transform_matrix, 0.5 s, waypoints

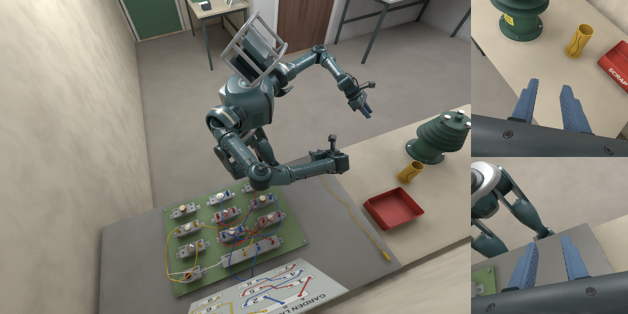R 417 1 195, -58 48 -66, 63 77 0, 31. L 510 379 205, 74 14 -65, 19 -98 0, 30. Base. Camera 578 -653 1005, -44 40 -80, 75 65 -9
right matrix: -0.509 0.635 -0.581 0.417 0.414 0.773 0.482 0.001 0.755 0.005 -0.656 0.195; gripper: 0.031
left matrix: 0.642 0.186 0.744 0.510 0.123 -0.982 0.140 0.379 0.757 0.001 -0.654 0.205; gripper: 0.030
base: 0.000 0.000 0.000

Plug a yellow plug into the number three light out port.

right matrix: -0.507 0.634 -0.584 0.414 0.413 0.773 0.481 0.056 0.757 0.002 -0.654 0.048
left matrix: 0.642 0.187 0.744 0.511 0.123 -0.982 0.140 0.379 0.757 0.001 -0.654 0.205
